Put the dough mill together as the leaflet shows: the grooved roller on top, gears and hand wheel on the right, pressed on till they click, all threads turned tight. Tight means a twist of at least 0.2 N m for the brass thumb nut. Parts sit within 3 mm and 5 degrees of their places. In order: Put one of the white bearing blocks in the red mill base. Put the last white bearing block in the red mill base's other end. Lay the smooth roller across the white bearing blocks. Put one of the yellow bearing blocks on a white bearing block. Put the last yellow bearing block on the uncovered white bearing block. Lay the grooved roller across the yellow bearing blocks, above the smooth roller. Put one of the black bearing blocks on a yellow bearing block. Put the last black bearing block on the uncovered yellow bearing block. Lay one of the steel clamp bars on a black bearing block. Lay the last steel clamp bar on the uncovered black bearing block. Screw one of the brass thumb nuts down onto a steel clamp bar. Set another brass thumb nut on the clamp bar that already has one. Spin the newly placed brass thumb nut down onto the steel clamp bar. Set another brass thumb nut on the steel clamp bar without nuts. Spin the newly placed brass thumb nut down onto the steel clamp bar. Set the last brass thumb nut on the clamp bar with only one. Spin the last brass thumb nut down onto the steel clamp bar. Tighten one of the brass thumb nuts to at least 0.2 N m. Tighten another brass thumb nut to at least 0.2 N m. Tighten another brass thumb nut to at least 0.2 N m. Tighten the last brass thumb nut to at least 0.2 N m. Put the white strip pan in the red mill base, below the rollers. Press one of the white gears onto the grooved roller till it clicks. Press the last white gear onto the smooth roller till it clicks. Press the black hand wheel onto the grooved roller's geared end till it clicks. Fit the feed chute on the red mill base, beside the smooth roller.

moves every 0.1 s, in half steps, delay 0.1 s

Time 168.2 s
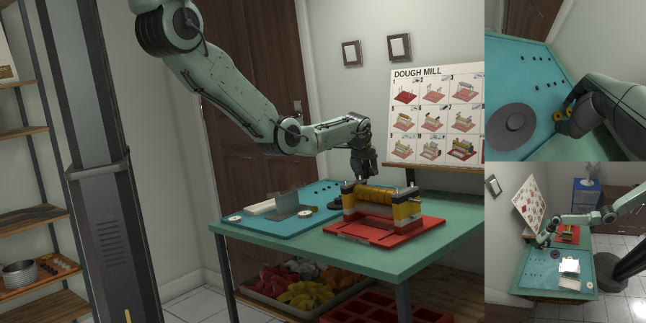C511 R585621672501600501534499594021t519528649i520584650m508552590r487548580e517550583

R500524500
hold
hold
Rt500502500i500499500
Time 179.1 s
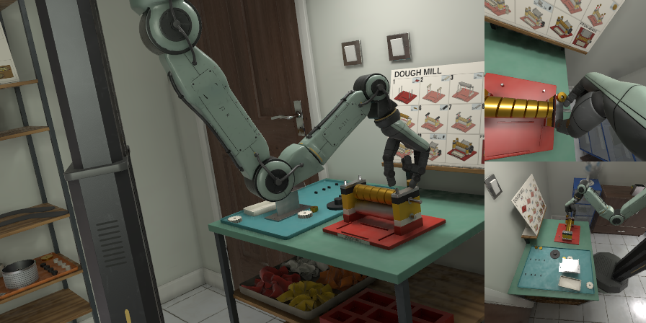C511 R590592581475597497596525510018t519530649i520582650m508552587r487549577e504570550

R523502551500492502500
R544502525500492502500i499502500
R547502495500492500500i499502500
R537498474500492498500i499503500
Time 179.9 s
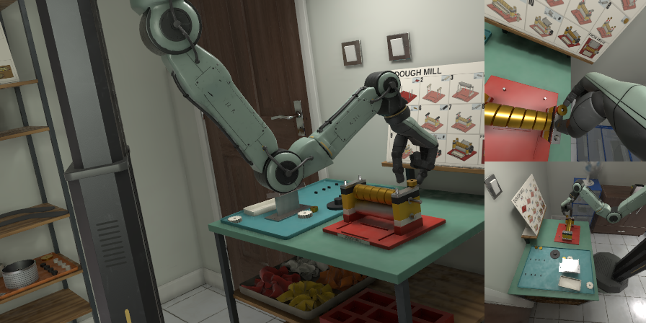C511 R598592583475597494594526522020t519530649i520586650m508552587r487549577e512566551

R451500489500494500500
R456500517500494500500i500495499
R469502545500492502500i500493499
R500502554500490502500i500497499
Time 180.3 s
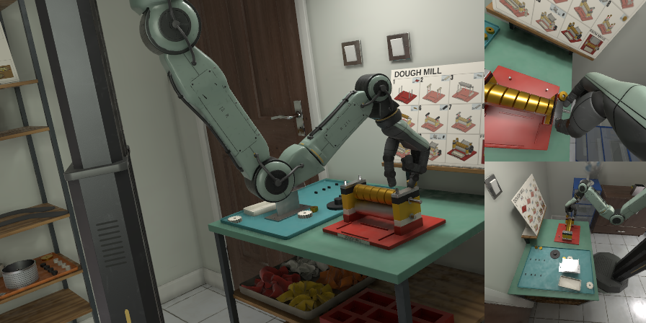C511 R590592580476597493594525525018t519530649i520582650m508552587r487549577e505569548

R532502540500492502500i499501500
R547500511500492502500i499503500m500500501r500500501
R544500487500492500500
R532498467500494498500i499506501
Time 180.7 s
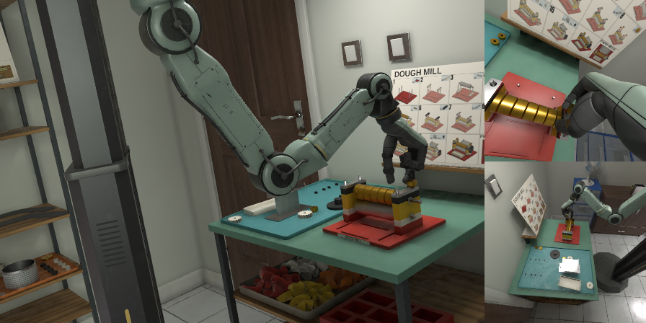C511 R594593588475596491591527532016t519530649i521577649m508552587r487549578e510566552

R517500454500494498500
R495502453500494500500i499500500
R476500461500494500500i499497500
R458500481500494500500
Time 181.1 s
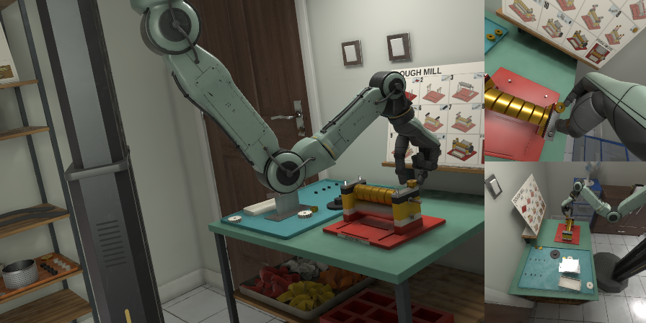C511 R598592580476597490589526537020t519530649i519586650m508552588r487549578e511567548

R449500502500494500500i500495499
R463502528500492500500
R485502549500490502500i500497499
R515500544498492502500
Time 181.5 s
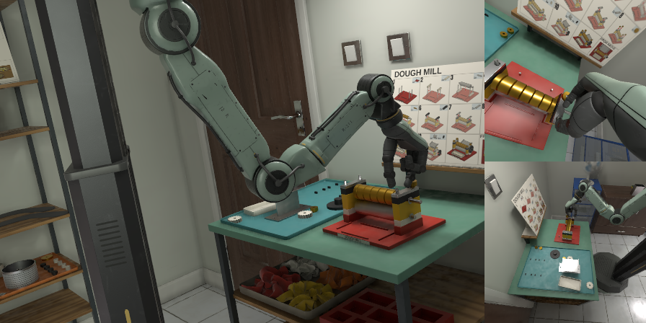C511 R589592582478597489587525542017t519530649i520579649m508552588r487549578e506569549

R539500528500494502500
R546500503500494500500i499504501
R542500483500492498500i499505501
R531498477500496498500i498508502m500500501
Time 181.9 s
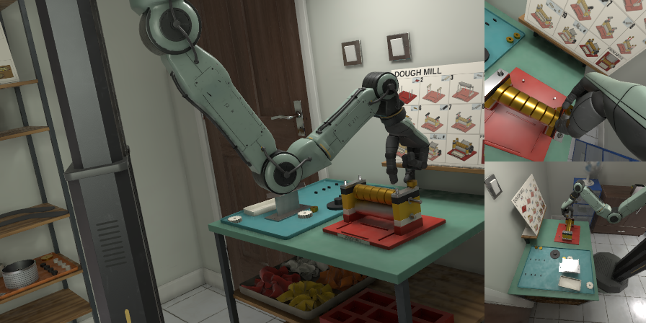C511 R596592587477596487584526547016t519530649i522578649m508552588r487549578e513565551

Ri498504501
R503500492i499500500
hold
Ri500497499
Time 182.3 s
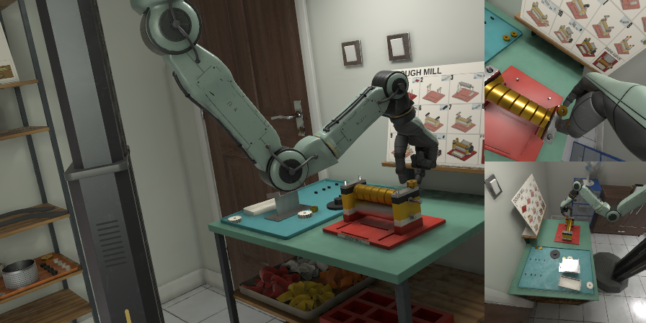C511 R599592584477597487584526548020t519530649i519586651m508552589r487549578e514565550

hold
R500500498i500496499
R502500486500498500500
R501500472500496500500i500496500
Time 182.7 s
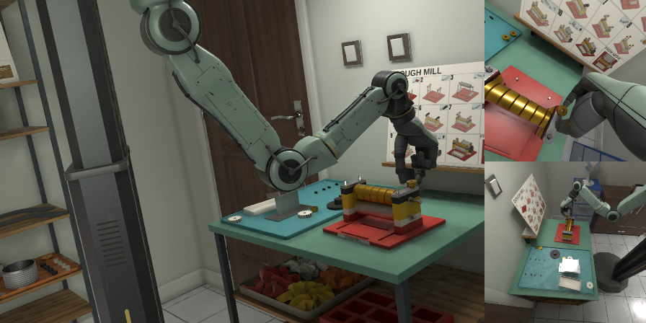C511 R599592584478597487584526548019t519530649i520585650m508552589r487549578e514565550

R490500467500494500500i500495500
R477500467500492500500
R464500480500494500500i500494499
R456500495500494502500i500494499
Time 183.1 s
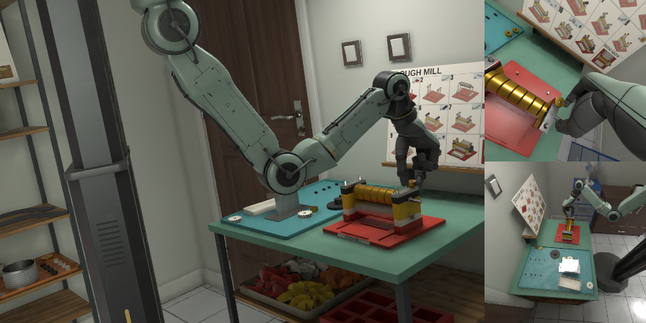C511 R597592577479597486582526552019t519530649i520583651m508552589r487549578e510567546

R460500520500492502500
R473502539500492502500i500499499
R499500542500494500500i499502500r500500501
R522500537500494500500i499503500
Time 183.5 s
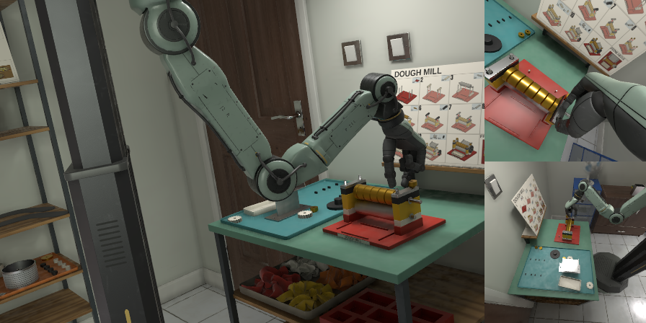C511 R589592582479597485579526556016t519530649i520578649m508552589r487549578e508568548

R536500522500494502500i499504501
R542500507500494500500i499505501
R540498488500494498500i499506501
R534498470500496498500i498507501
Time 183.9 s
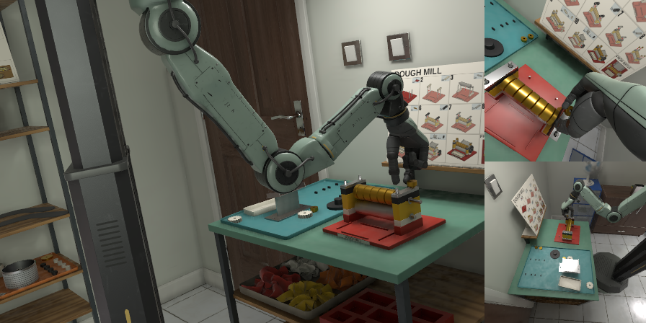C511 R596592587479596483576526560017t519530649i521581650m508552589r487549579e515564550

R518500462502496500500
R500500460500494500500
R495500473i499498500
Ri500497499
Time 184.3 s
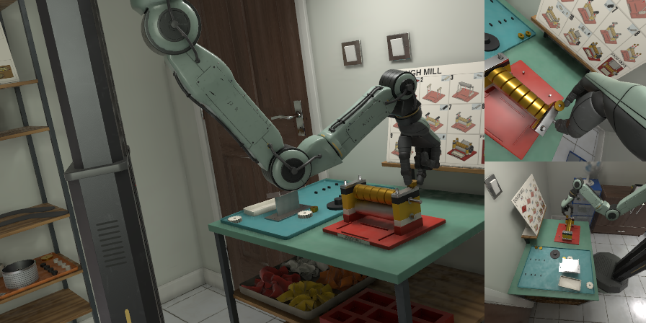C511 R600592580480597483574526562020t519530649i519586651m508552589r487549579e516564548

R500500500i500497499
R500500500500500500500i500497499
Ri500497500
Ri500497500
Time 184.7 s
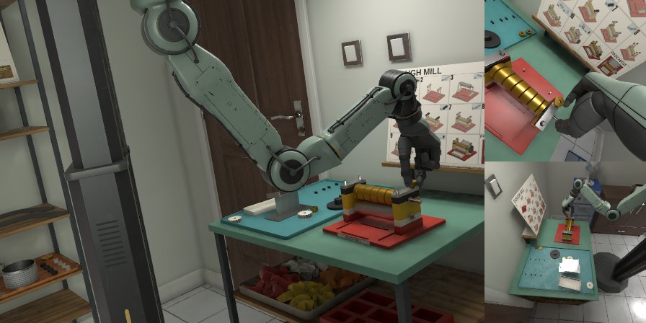C511 R599592579480597483573526563019t519530649i520584650m508552589r487549579e515564547

hold
Ri500496499
R496500498
R485500488
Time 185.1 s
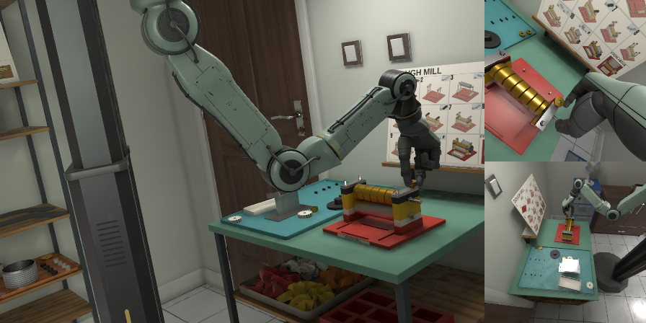C511 R599592579480597483574526563018t519530649i520583650m508552589r487549579e515565547

R472500483
R463500490
R461500506i500496500
R467500525
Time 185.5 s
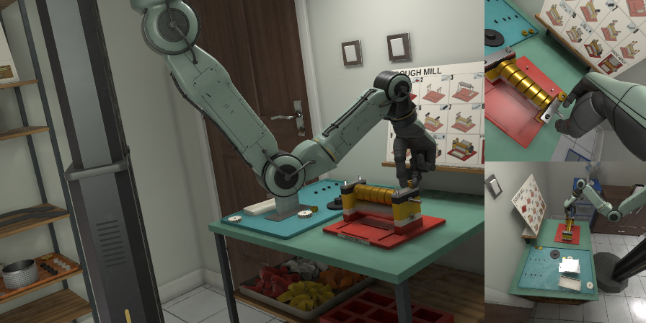C511 R594592576481597483574526562017t519530649i520580649m508552589r487549579e510568546

R477502530i500500501m500500501
R490500517i500502500
hold
hold
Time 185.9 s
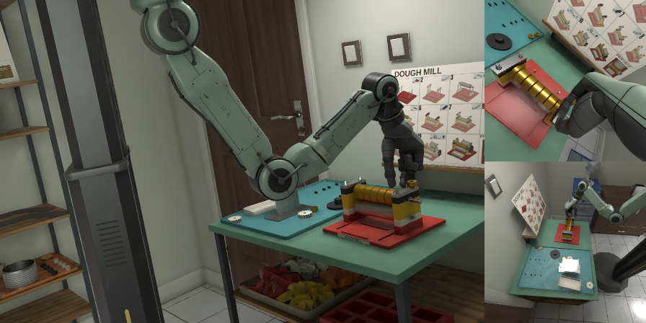C511 R589592581481597483574526563017t519530649i520581650m508552589r487549579e508568547

hold
hold
R500478502
R498458504
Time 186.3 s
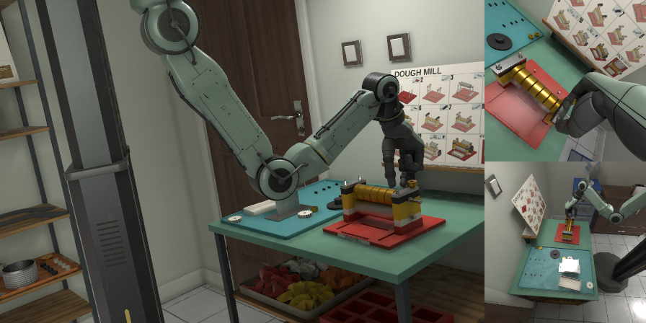C511 R589592580480596483573526563018t519530649i520581650m508552590r487549579e509568547

R488452521504506500500
R473460541506512501500t500499500i499501500
R461482562508518499500
R453504575512524499500
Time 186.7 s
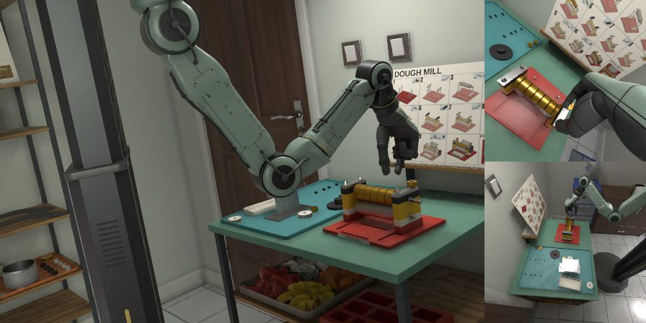C511 R586583587480597487577524559018t519530649i520582650m508552590r487549579e508568550

R449514581512526497500i500501500
R447516581512524497500
R447516581514524498500
R449516581514526498500i500501500
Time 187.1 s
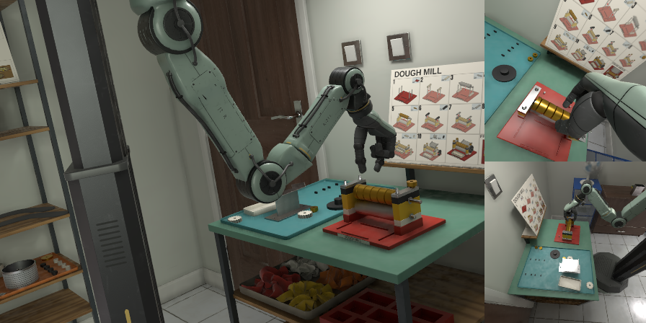C511 R574586605480598500588518545019t519529649i520582650m508552590r487549579e496572553

R449518581513526495500
R447518583513524495500t501499500
R447516583513524495500t500499500
R447514581513524493500t500499500i499501500
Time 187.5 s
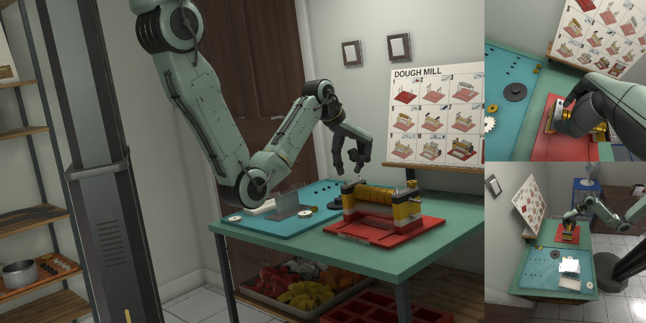C511 R563589624485598513595511528020t519529649i520583650m508552590r487549579e487574555

R447514581511524493500
R447518583511526493500t500499500i500501500
R447520583511526493500
R447522581511524493500
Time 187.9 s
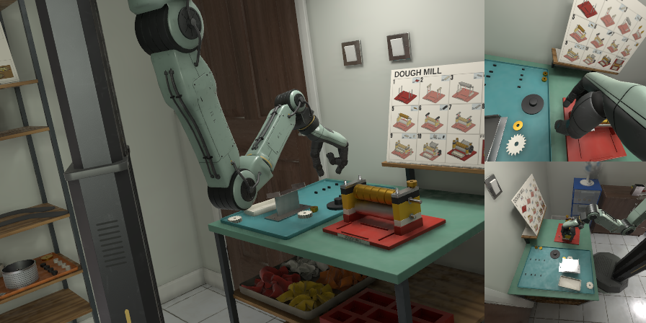C511 R553592640492597521599505512021t519528649i520584650m508552590r487549579e482574558

R452536573511522493500
R459556564509518493500
R471572543507512495500
R485578525504508496500
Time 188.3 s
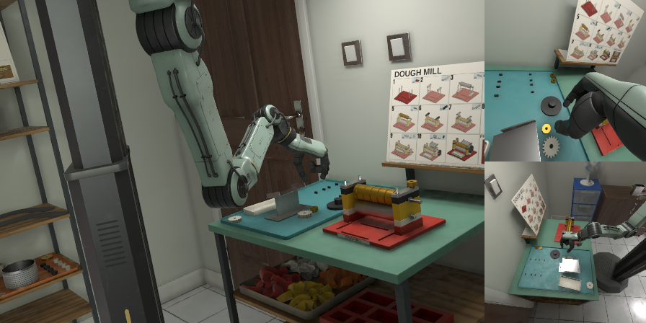C511 R542603658503596529600499495021t519528649i520584650m508552590r487549579e477574563

R495568509
R498548502
R500526498
hold
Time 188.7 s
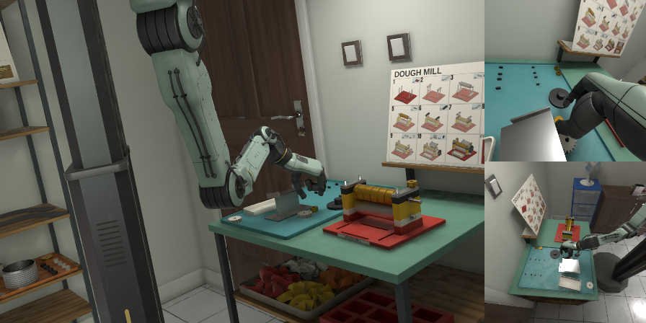C511 R540616660505595530600498492021t519528649i520584650m508552590r487549579e476574562

hold
hold
hold
R500520500500500502500
R500538500
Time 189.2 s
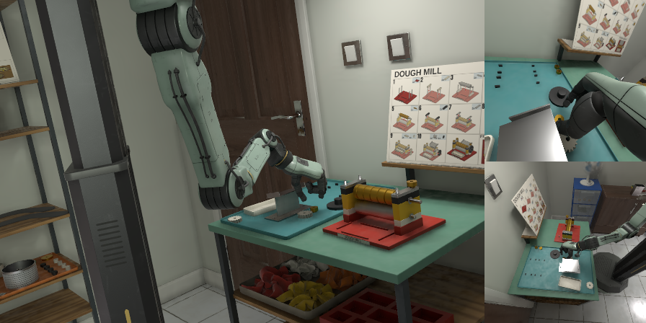C511 R540616660505595530600498492021t519528649i520584650m508552590r487549579e476574561

R500544500
R498538500
R498522500
hold
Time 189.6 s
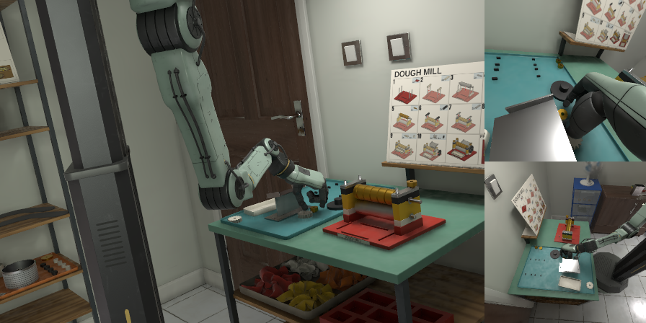C511 R540625660504595530600499492021t519528649i520584650m508552590r487549579e476574561

R500500500
Rt500502500i500499500
Rt500506500i500495500
Rt500509500i500492500
Rt500507500i501493500
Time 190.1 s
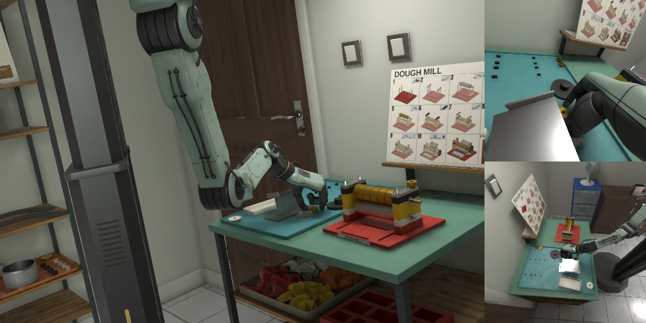C511 R540625660504595530600499492017t519531649i520581650m508552590r487549579e476574561

Rt500504499i500496499m500500499
Rt501509497i502491497m500500497r500500497
Rt501514496i502486496m500499496
Rt501514496m500500496r500500496
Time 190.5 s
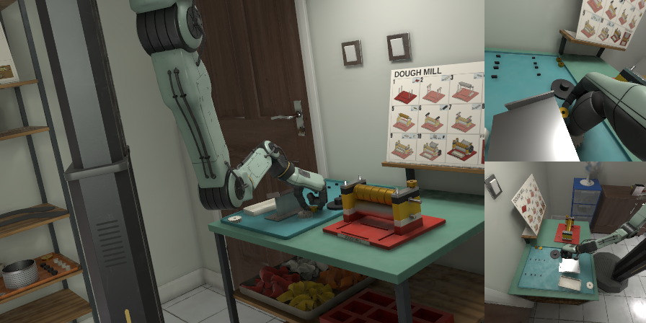C511 R540626660504595530600499492010t520536648i521577649m508552587r487549577e476574561

Rm500500496r500500497
Rt501514496m500500496r500500497
Ri502487496m500500496r500500497
Rm500500496r500501497
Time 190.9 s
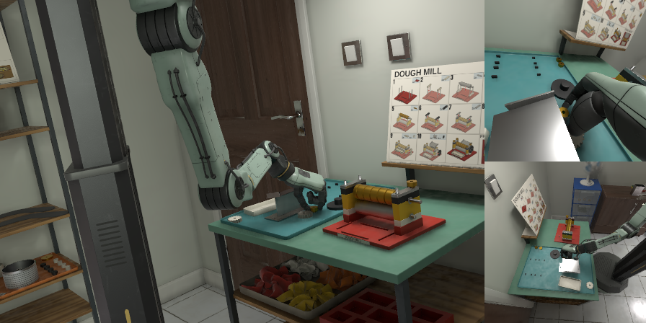C511 R540625660504595530600498492009t520536648i521576650m509552582r487549573e476574561

hold
R500496500m500500496r500501497
R500478500
R500454500m500501498r500501497
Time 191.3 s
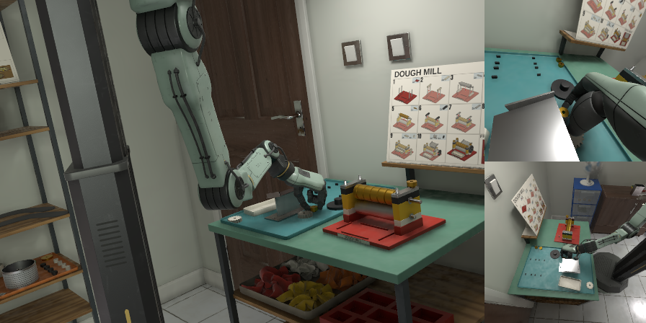C511 R540624660504595530600498492009t520536648i521576649m509552577r487550569e476574561

R502430498
R504412496
R510404485500496500500
R515406473500490500500
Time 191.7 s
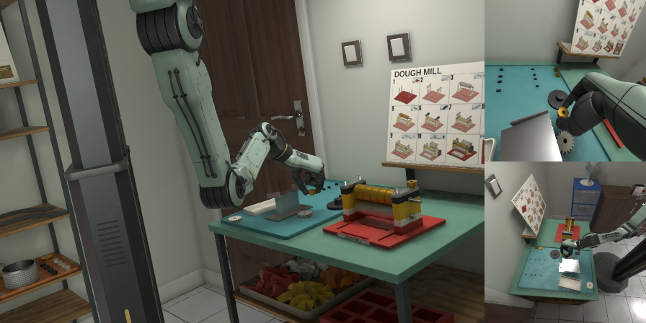C511 R541605659504595531600498493009t520536648i521576649m509553577r487551568e477574562

R527418455500482502500
R537430438500476502500
R545450424500470500500
R549466419500468500500
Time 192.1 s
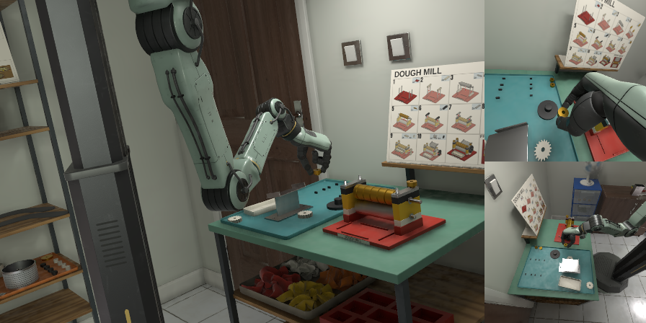C511 R548590646498595531599499511009t520536648i521576649m509553577r487551568e479575556

R550480415500468500500
R550488415500466500500
R550492415500466500500
R549490417500468498500
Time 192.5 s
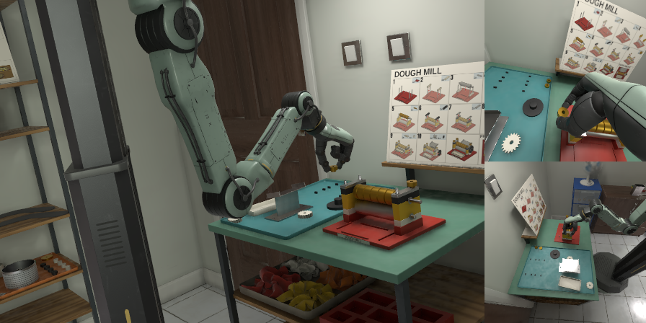C511 R558587630490595530594499533009t520536648i521576649m509553577r487551568e480576549

R549492417500468500500
R549490417498468500500
R550490415498468500500
R552492413500466500500
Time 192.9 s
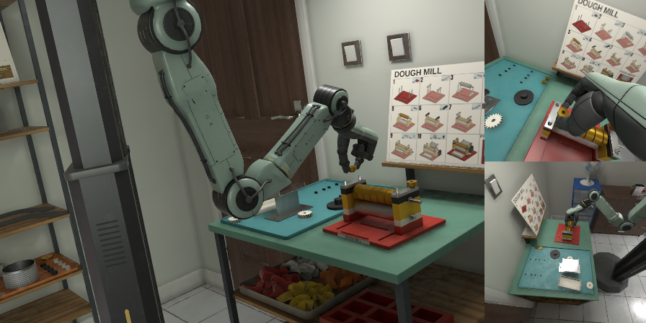C511 R570585609483595526582499558009t520536648i521576649m509553577r487551568e488575544

R552490413500466500500
R552490413498466500500
R552490413498464500500
R552490413500464502500
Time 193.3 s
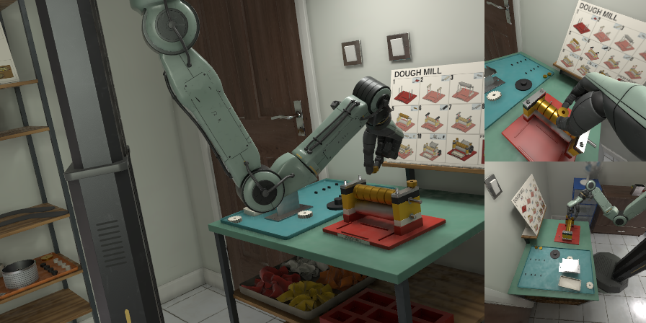C511 R581583589477595521563498578009t520536648i521576649m509553577r487551568e503571540

R549502419500468502500
R544516426498472500500
R530530447498480500500
R515536475498490500500
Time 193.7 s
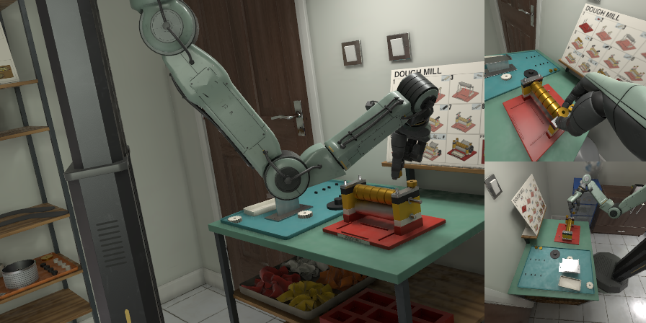C511 R590586574472595516545498589009t520536648i521576649m509553577r487551568e516565535

R503528492498496500500
R500512500
R500502500
hold
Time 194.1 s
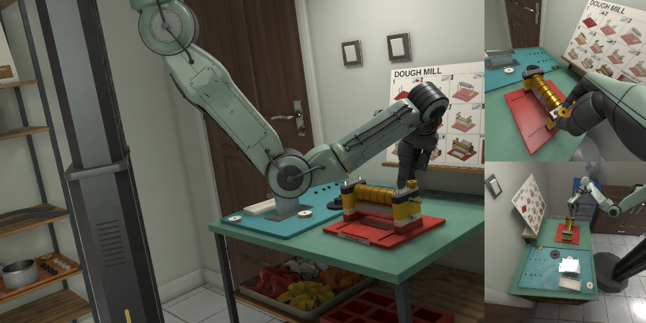C511 R591590573472595515544499590009t520536648i521576649m509553577r487551568e516565535

hold
hold
hold
R490500515500500498500
R483502526498500496500
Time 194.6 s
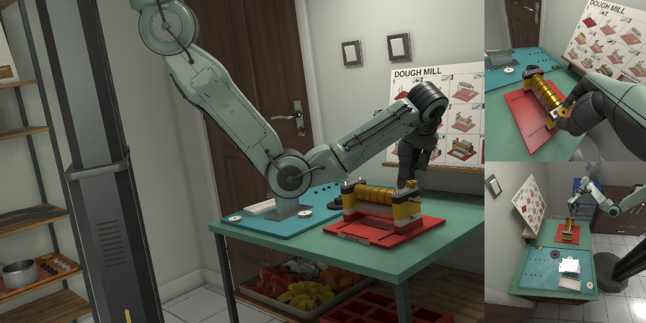C511 R590590573472595515544499590009t520536648i521576649m509553577r487551568e516565535

R485508523
R491514513500500498500
R497518506
R500516500500506500500
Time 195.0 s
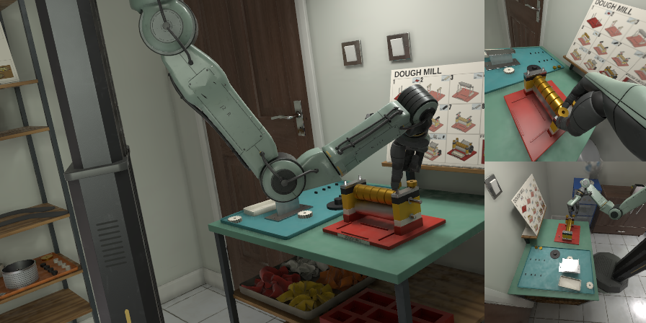C511 R588593577475596514544498590009t520536648i521576649m509553577r487551568e512567537

R498510498500534500500
R496504498500566500500t500509498i501492498m500501499r499501499
R494500497500580500500t500508499i501494499
R494500497500582498500t500509498i501492498r500501500
